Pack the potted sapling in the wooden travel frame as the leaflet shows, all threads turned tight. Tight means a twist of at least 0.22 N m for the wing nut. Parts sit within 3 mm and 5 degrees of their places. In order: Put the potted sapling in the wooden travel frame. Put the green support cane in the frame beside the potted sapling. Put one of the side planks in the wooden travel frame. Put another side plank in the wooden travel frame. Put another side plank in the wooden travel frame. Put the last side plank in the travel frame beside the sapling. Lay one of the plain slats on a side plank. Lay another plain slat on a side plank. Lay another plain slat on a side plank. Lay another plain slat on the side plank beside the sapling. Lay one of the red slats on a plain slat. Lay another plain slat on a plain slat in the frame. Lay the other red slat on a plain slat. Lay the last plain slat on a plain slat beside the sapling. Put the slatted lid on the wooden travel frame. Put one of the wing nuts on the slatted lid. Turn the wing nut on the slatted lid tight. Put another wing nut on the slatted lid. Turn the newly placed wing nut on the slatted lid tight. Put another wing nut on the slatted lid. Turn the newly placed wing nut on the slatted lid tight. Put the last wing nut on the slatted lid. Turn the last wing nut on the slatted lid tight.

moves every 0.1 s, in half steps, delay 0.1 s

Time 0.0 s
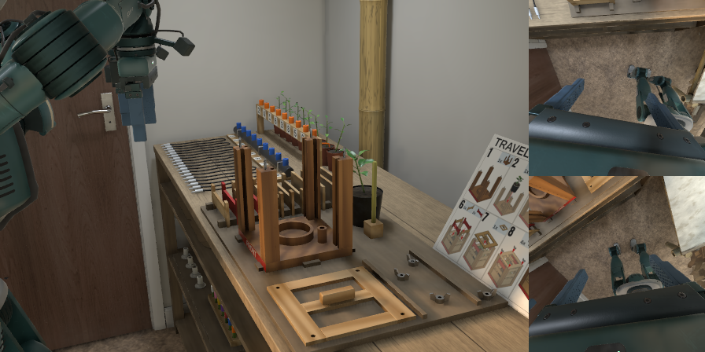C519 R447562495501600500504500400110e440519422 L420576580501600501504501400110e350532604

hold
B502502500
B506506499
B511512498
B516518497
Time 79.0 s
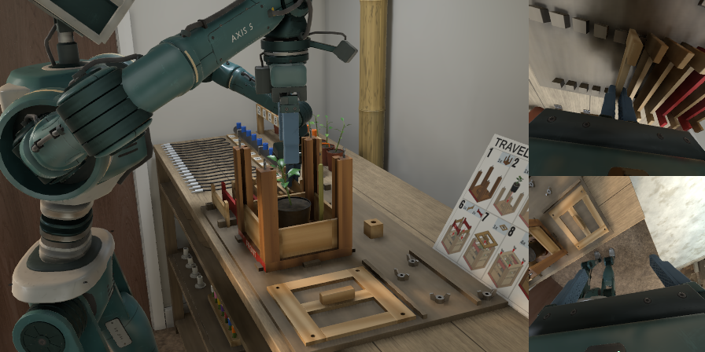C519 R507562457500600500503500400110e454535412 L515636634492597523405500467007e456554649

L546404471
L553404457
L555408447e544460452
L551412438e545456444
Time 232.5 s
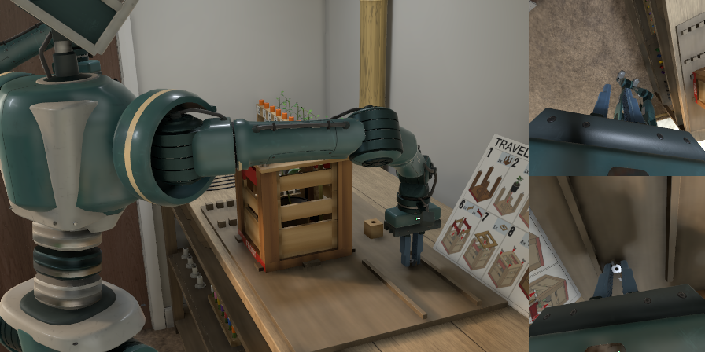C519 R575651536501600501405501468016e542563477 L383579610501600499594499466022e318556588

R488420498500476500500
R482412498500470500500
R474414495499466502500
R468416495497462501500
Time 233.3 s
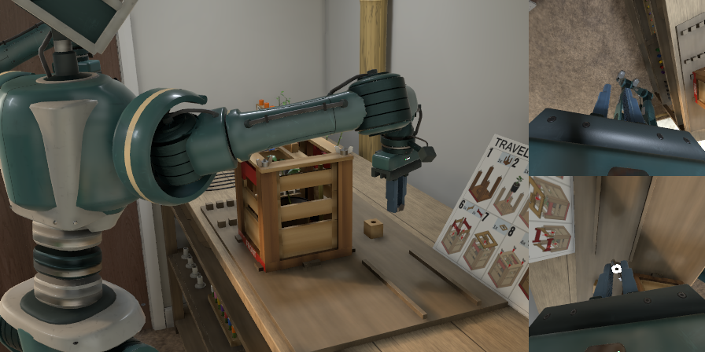C519 R563616535500600502433502426016e541546463 L383579610501600499594499466022e318555588

R441434498500446500500
R441438500500446500500
R437440503498444499500e493474495
R436444507497444501500e492472504
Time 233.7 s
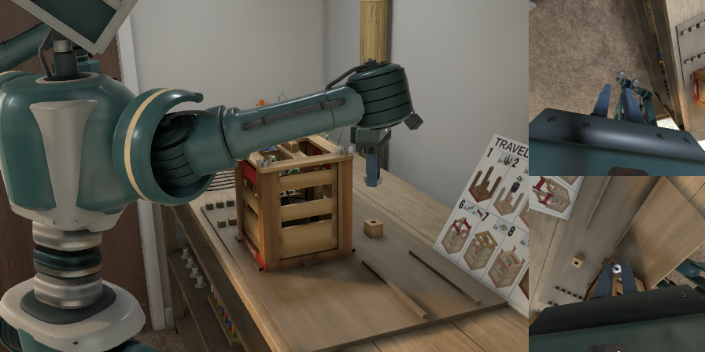C519 R550602535500600502468502405016e540542460 L383579610501600499594499466022e318555588

R435446511499444502500e493474508
R435450517499444502500
R433454523500444500500
R434462532500446500500
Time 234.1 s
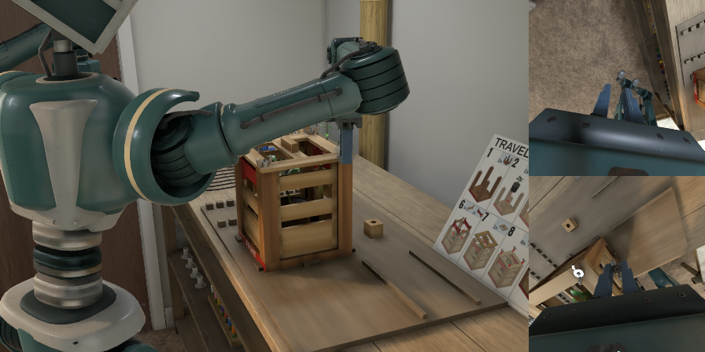C519 R535590538500600501511501401016e538537464 L383579610501600500594499466022e318555588

R436468537500446500500
R436476543499446502500
R438480548499448502500e486480559
R438484554500448500500e482480564
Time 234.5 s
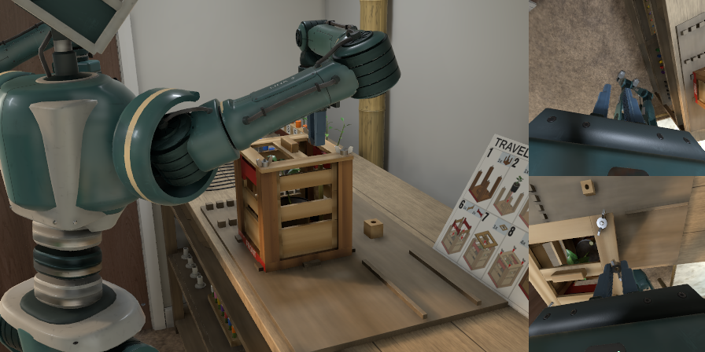C519 R521584547500600501550501413016e536532475 L383579610501600500594499466022e318555588

R438488556502448501500e478484567
R437492558502450501500e477490566
R439494557502452501500e473494569
R439494557500454500500e471496568
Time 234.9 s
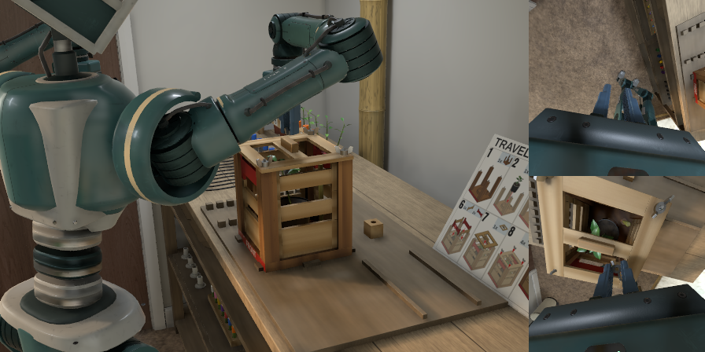C519 R508581559500600501579501439016e531530490 L383579610501600500594499466022e318555588

R438496556500456500500e468496567
R436498556502458501500e465498564
R438500554502462501500
R439504553500466500500
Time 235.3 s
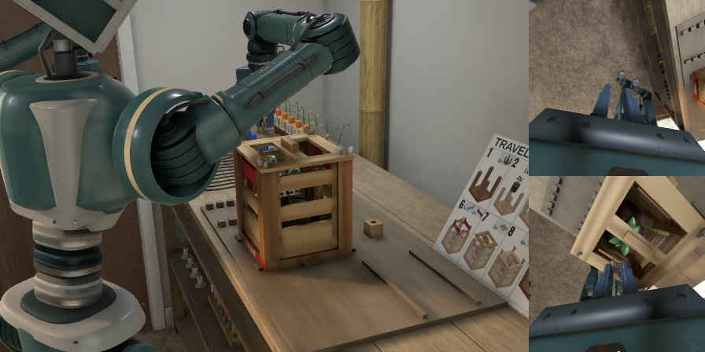C519 R495580572499600501595501468016e524529505 L383579610501600500594499466022e318555588

R443510548500470500500
R455516537502478501500
R472520524502486501500
R488512511
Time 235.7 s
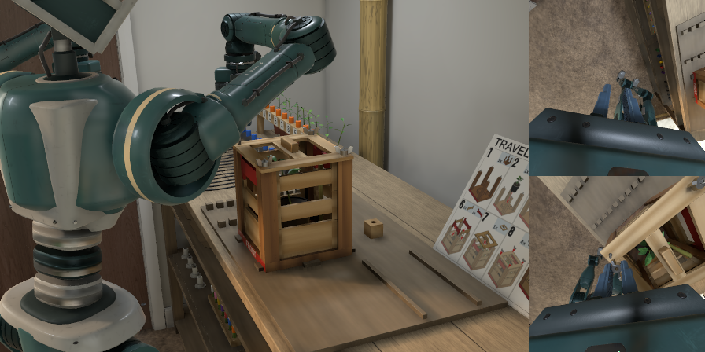C519 R484583581499600501599501487016e517532515 L383579610501600499594499466022e318555588

R497504503
hold
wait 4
R498508499
R497518501498500499500
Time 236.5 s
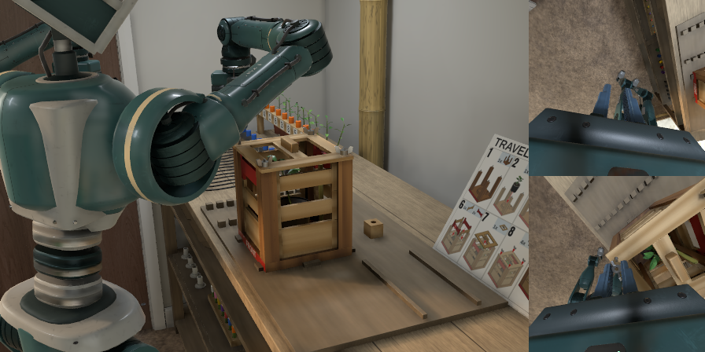C519 R483584582499600501599501488016e517533515 L383579610501600500594499466022e318555588

R499522502e496502505
R499520502499500497500
R500518500
R501520498
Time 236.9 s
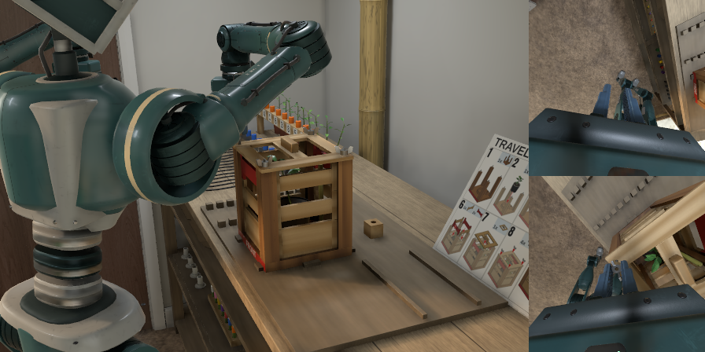C519 R483589582500600500599500489016e517534516 L383579610501600499594499466022e318555588

hold
R501512498
hold
hold
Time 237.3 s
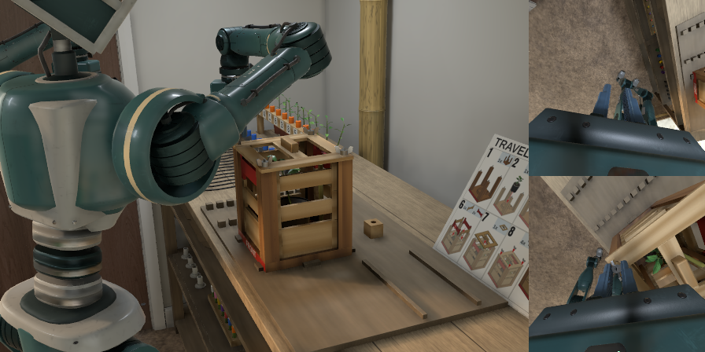C519 R483589582500600501599500488016e517534516 L383579610501600500594499466022e318555588

R501502498
R503492499499496502500
R502486501500484500500
R500486500500470500500
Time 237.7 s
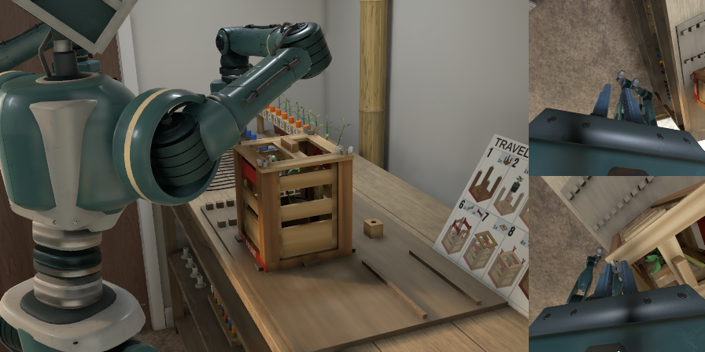C519 R483589582500600500600500491016e517534516 L383579610501600499594499466022e318555588

R497488501500456500500
R500492500500446500500
R500492500500442500500e500502500
R500494500500444500500
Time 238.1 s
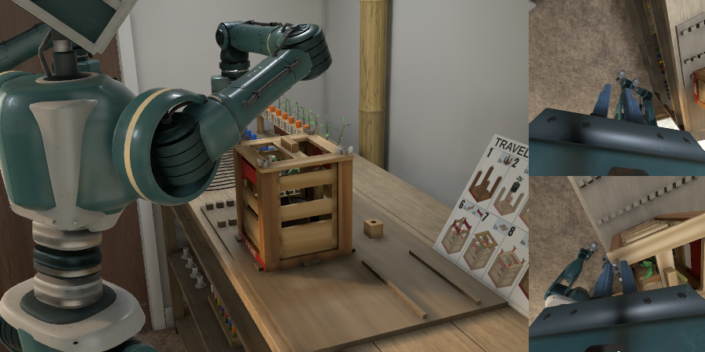C519 R483586582500600500597500526016e517535516 L383579610501600499594499466022e318555588

R500494500500452500500
R500496500500464500500
R500496500500482500500
hold
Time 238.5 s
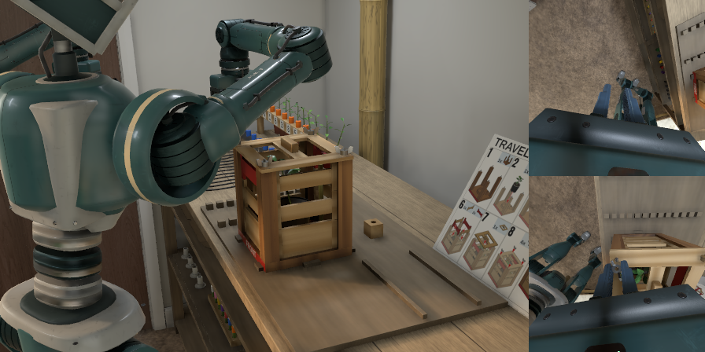C519 R483585582500600500584500555016e517536516 L383579610501600499594499466022e318555588

hold
hold
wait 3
R500508500
R502514501
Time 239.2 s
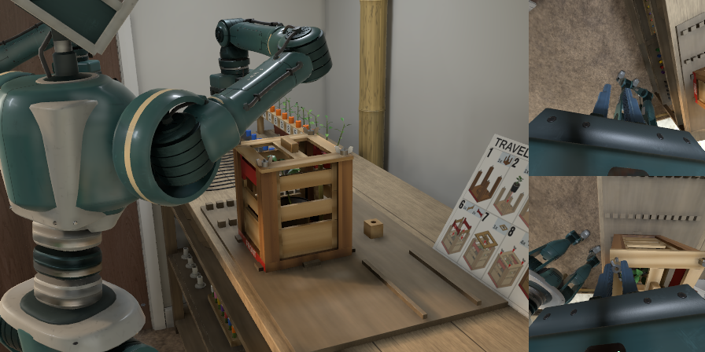C519 R483586582500600500584500555016e517536516 L383579610501600500594499466022e318555588

R503516499
R501516498
R500518500
R500520500
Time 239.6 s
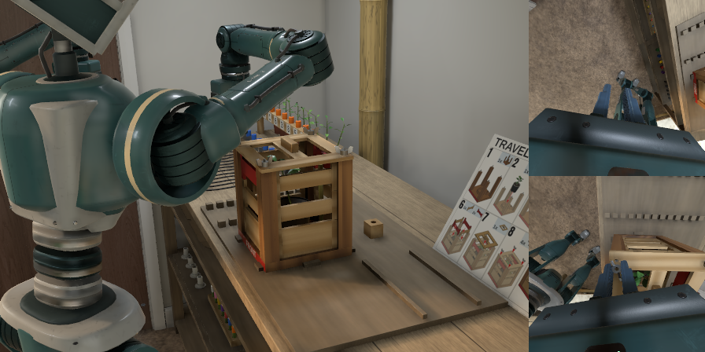C519 R483589582500600500584500555016e518538516 L383579610501600500594499466022e318555588

hold
R500504500
hold
hold
R500508500e497494501
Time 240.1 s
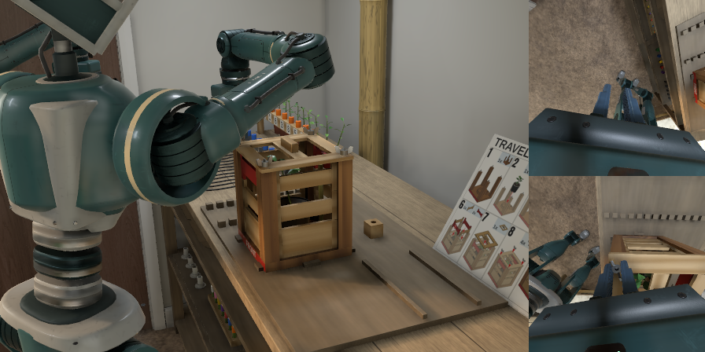C519 R483591582500600500584500555016e518539517 L383579610501600499594499466022e318555588

R500514500499506502500e499498502
R498510499500544500500e497496501
R500504500501580498524e496490499
R500502500498560499500
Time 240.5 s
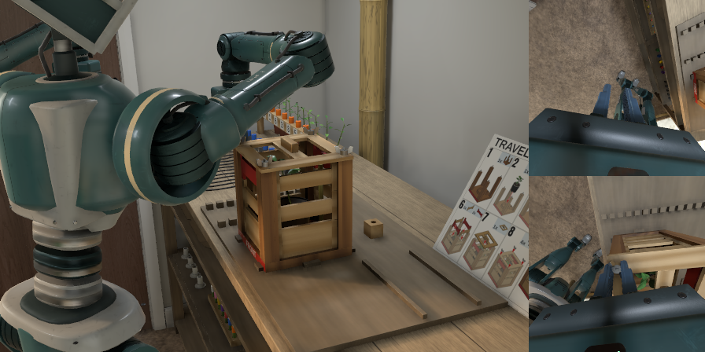C519 R483592582500600500596500527015e518537516 L383579610501600499594499466022e318555588

R500502500498524499500
R500502500500504500500
hold
hold
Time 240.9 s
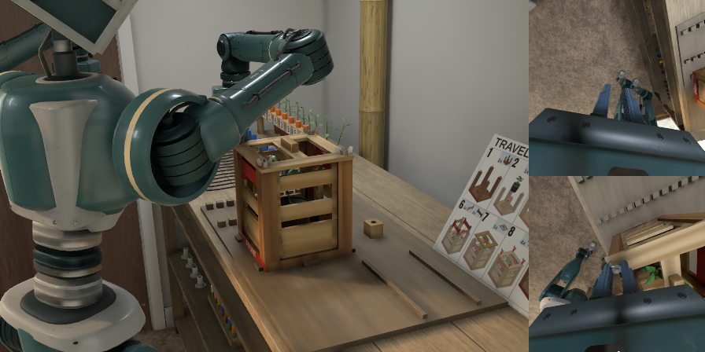C519 R483593582500600500598500517025e518537516 L383579610501600499594499466022e318555588

hold
hold
R501500503
R506500519500498500500
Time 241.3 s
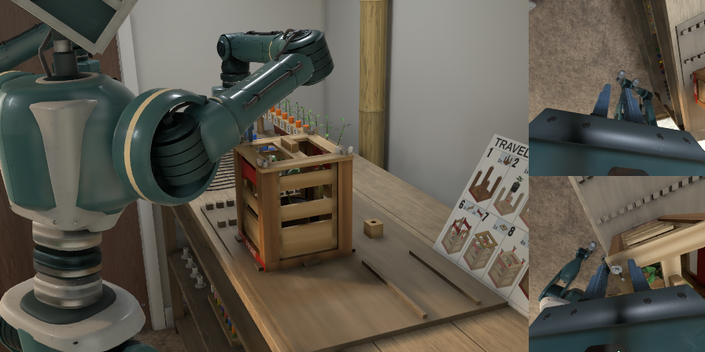C519 R483593582500600500598500518039e518537517 L383579610501600500594499466022e318555588

R511500534500496500500
R519500536500496500500
R526500528500496500500
R532500511500496500500
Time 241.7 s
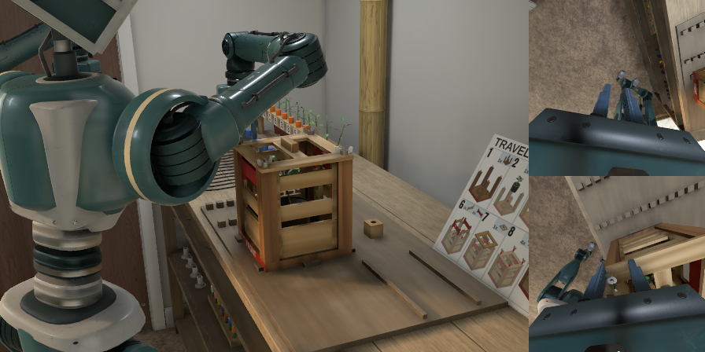C519 R487593589500600499598500520039e515539520 L383579610501600500594499466022e318555588

R535500498500496500500
R534500482501496498500
R528500470501496498500
R514500460500496500500e527488467
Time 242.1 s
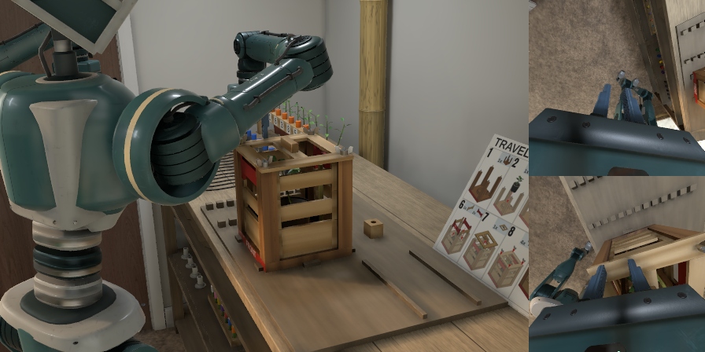C519 R493593586500600500597500523039e519540516 L383579610501600499594499466022e318555588

R502500458500496500500
R488500462500494500500
R478498473500494500500
R468498489
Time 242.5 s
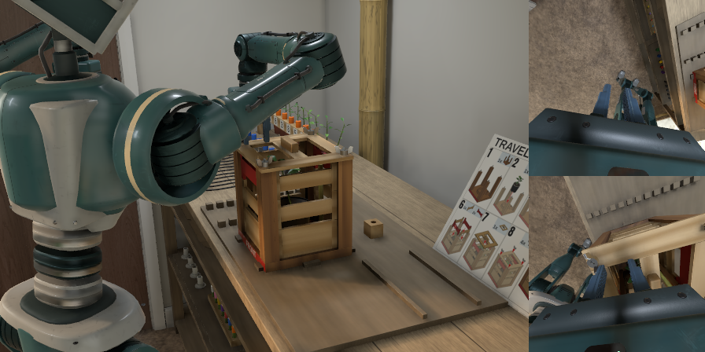C519 R491593578500600500596500527039e523538511 L383579610501600499594499466022e318555588

R463500502499496502500
R462500516499494502500
R470500532500494500500
R481500542500496500500
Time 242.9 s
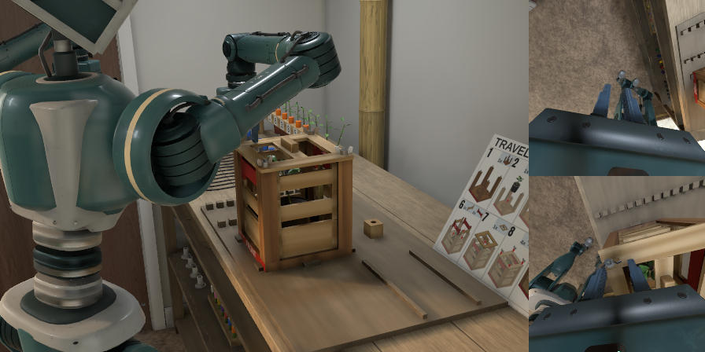C519 R485593581500600500595500530039e519538516 L383579610501600500594499466022e318555588

R493500544500496500500
R509500539500496500500
R522500529500496500500
R531500515502496501500
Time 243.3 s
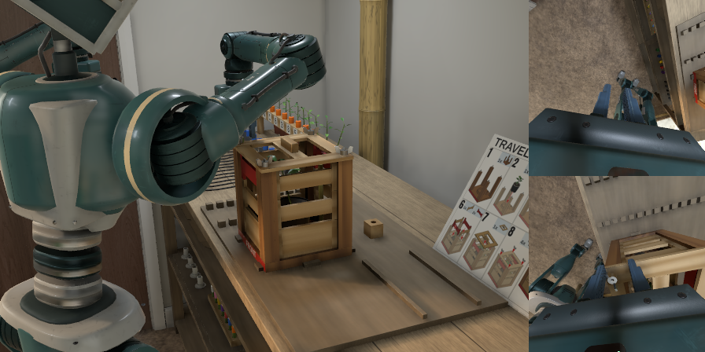C519 R486593589500600499594500533039e515540521 L383579610501600500594499466022e318555588

R535500504502496501500e510496491
R536500487500496500500
R531500473501496498500
R522500463501496498500
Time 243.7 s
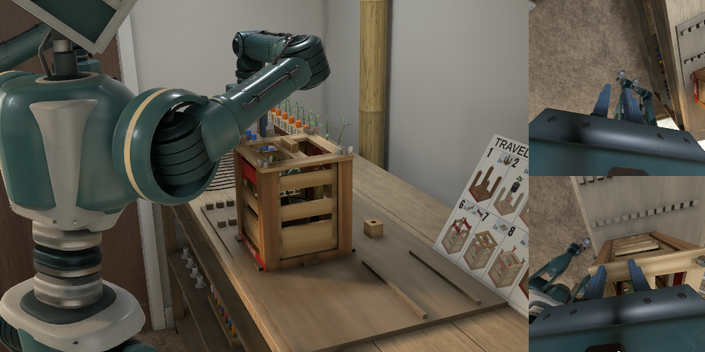C519 R492593587500600500593500536039e518539517 L383579610501600499594499466022e318555588

R511500457500496500500
R493500459498494499500
R479500469498494499500
R469500485
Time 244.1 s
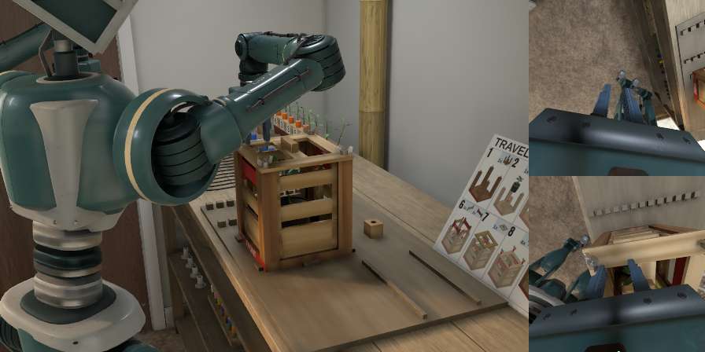C519 R492593580501600500592499539039e523539512 L383579610501600499594499466022e318555588

R465500496499496502500
R462500512499494502500
R465500526500494500500
R474500537500494500500e467498533
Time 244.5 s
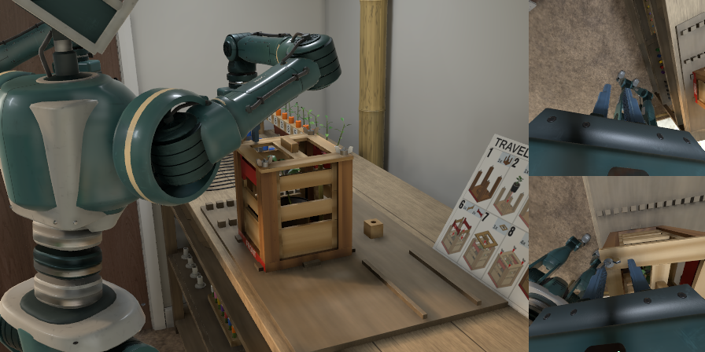C519 R485593581500600500591500542039e519539516 L383579610501600500594499466022e318555588

R487500544
R504500542500496500500
R518502532500496500500
R527500518502496501500
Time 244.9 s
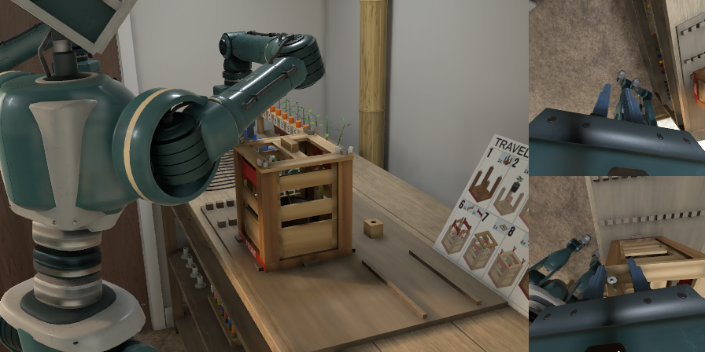C519 R485593590500600499589500546039e514540521 L383579610501600500594499466022e318555588

R535500508502496501500
R537500492500496500500
R534500476500496500500
R523500466500496500500
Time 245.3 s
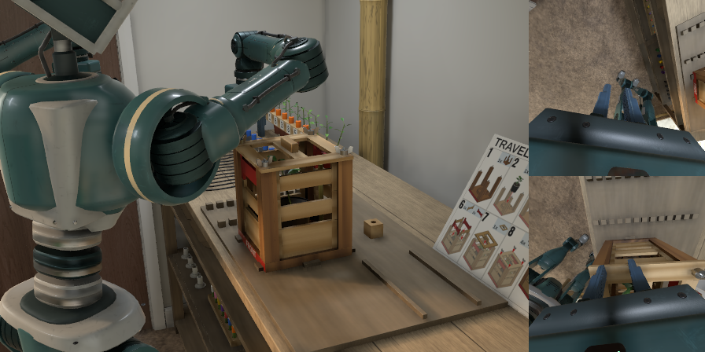C519 R492593588499600500588501548039e518541518 L383579610501600499594499466022e318555588

R514500460501496498500e526488469
R499500461501494498500
R484498467498494499500
R473500480497496501500
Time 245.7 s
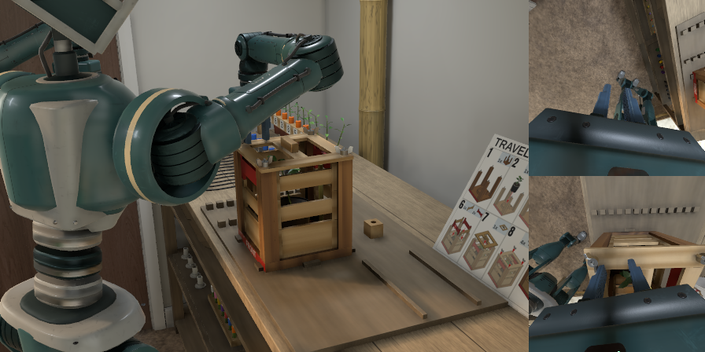C519 R492593581500600500586500551039e522539513 L383579610501600499594499466022e318555588

R465500492499496502500
R461500507500494500500
R460500522500494500500
R469500534499496502500
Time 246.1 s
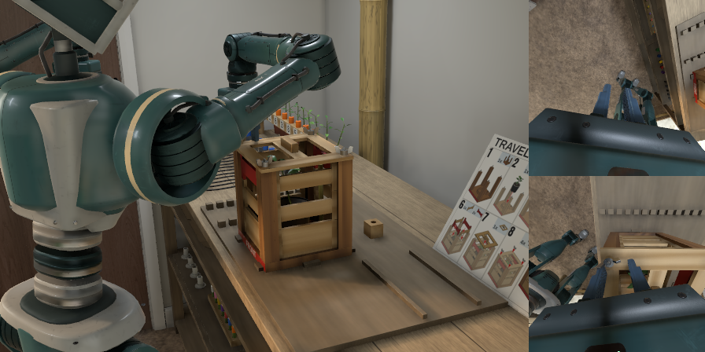C519 R485593582500600500584500554039e519539516 L383579610501600500594499466022e318555588

R482500540499496502500
R499500540500496500500
R513500534501496498500
R525500524500496500500
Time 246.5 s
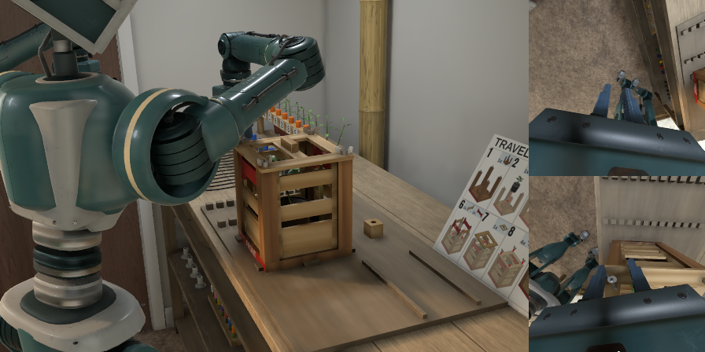C519 R484593590500600499582500557039e514541522 L383579610501600500594499466022e318555588

R534500512500496500500
R537500496502496501500e516494484
R536500481502496501500
R530500468501496498500
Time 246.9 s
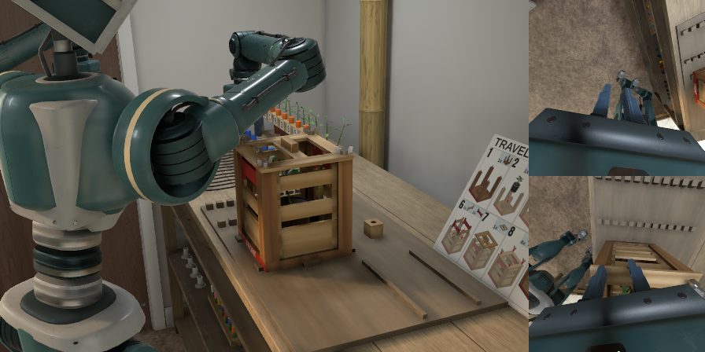C519 R491593589499600500581501559039e517540519 L383579610501600499594499466022e318555588

R520500462501494498500
R503500463500494500500
R489498466
R475500476498496499500
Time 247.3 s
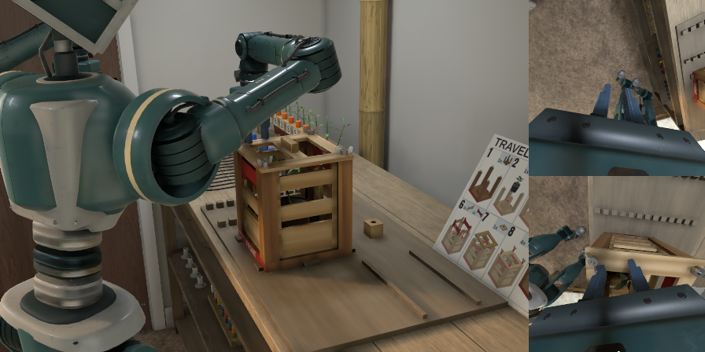C519 R492593582500600500579500562039e522540513 L383579610501600499594499466022e318555588

R466500488498494499500
R463500504
R466500518499496502461
R473500512
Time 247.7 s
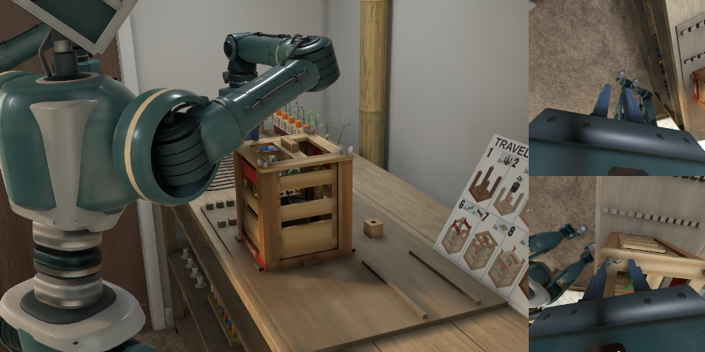C519 R486593582500600499577500564037e519540516 L383579610501600500594499466022e318555588

R481500500
R491498497
R497498501500506500500
R499500502500536500500e496488499
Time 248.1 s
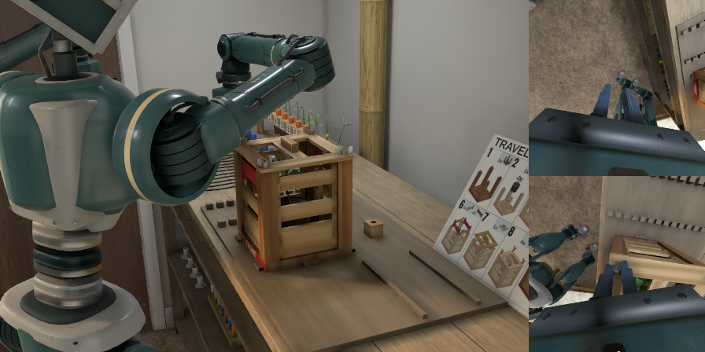C519 R483593582500600499577501564015e519540517 L383579610501600499594499466022e318555588

R500500500501570498500
R500500500501586498500
R500500500500590500500e494484498
R500500500500592500500
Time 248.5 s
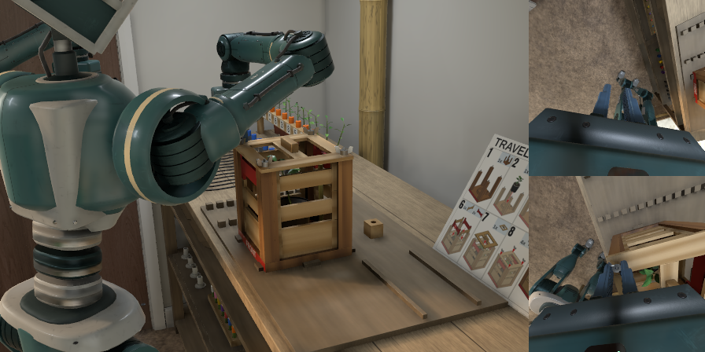C519 R483593582500600500599500512015e518536516 L383579610501600499594499466022e318555588

R500500500500586500500
R500500500500556500500
hold
hold
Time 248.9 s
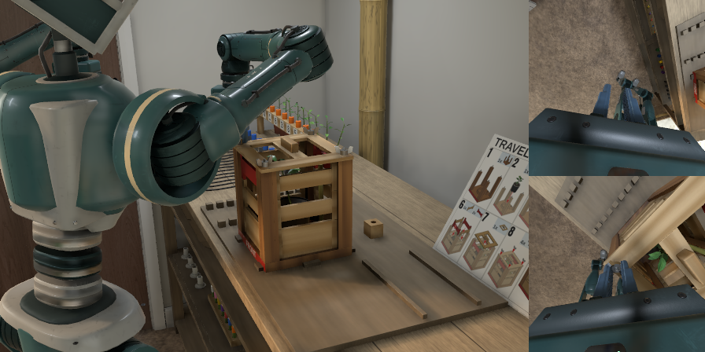C519 R483593582500600500596500473016e517535516 L383579610501600499594499466022e318555588

hold
R500500500500494500513
R500500500500484500500
hold
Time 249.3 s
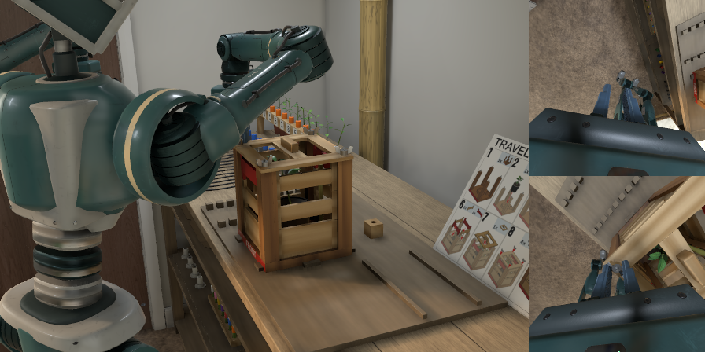C519 R483593582500600500598500479029e517535516 L383579610501600500594499466022e318555588

R500498500500496500500
R500484500
R500468500500500500540
R504462495500502500540e496478492
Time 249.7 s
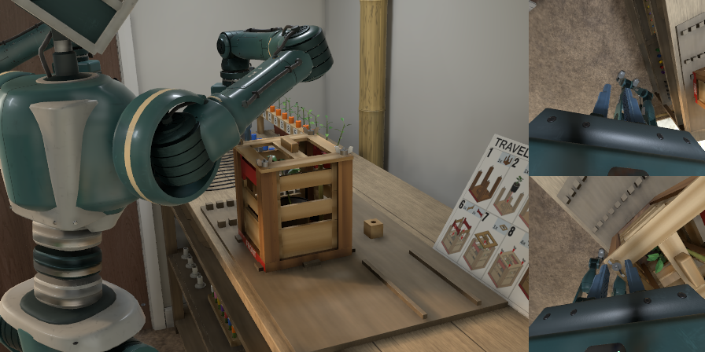C519 R483589582500600500598500481037e517534516 L383579610501600499594499466022e318555588

R507464486500500500540e502474484
R518460466500500500540
R528456444498500499540
R536450428500500500540
